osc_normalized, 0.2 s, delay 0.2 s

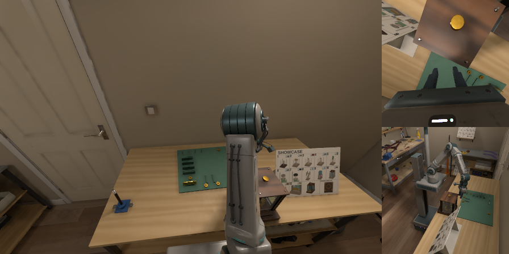R 485 -250 233, -11 -7 -99, -53 85 0, 37. Base. Camera 12 142 810, 83 -7 -55, -9 -100 0

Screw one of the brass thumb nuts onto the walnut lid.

[0.273, 0.062, -0.145, -0.085, 0.045, 0.425, 0.33, 0.000, 0.000, 0.000]
